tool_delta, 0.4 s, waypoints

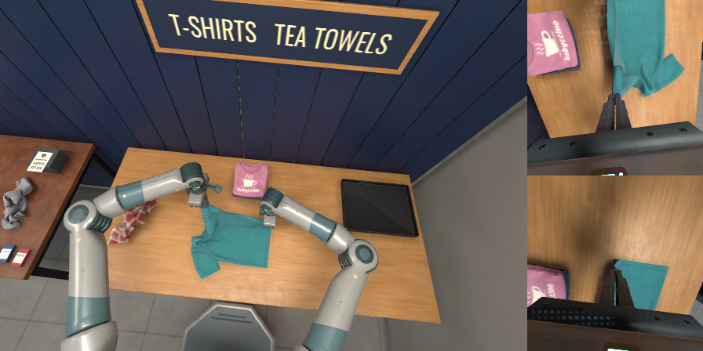R 61 1064 326, 0 100 -2, -10 -1 -100, 4. L -215 988 381, 0 100 -1, -10 -1 -100, 4. Base. Camera 1970, 3 88 47, 100 -4 0

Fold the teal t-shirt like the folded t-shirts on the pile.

R500459539501500500496 L500448546501500500502 B500500500
